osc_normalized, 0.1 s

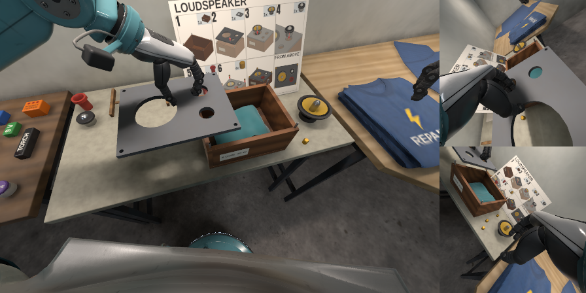R 442 -371 223, 0 0 -100, 78 63 0, 42, tips 15 18 124, 21 75 125, 4 75 125. L 476 109 173, -5 -3 -100, -59 81 1, 36, tips 15 -21 124, 20 -71 125, 4 -73 125. Base. Camera 199 5 424, 51 4 -86, 8 -100 0

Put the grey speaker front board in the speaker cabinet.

[0.000, 0.000, 0.000, 0.000, 0.000, 0.000, 0.12, 0.000, 0.000, 0.000, 0.000, 0.000, 0.000, 0.000, 0.000, 0.000, 0.050, -0.140, -0.003, -0.003, 0.007, 0.000, 0.56, 0.000, 0.000, 0.000, 0.000, 0.000, 0.000, 0.000, 0.000, 0.000, 0.000, 0.000, 0.000]
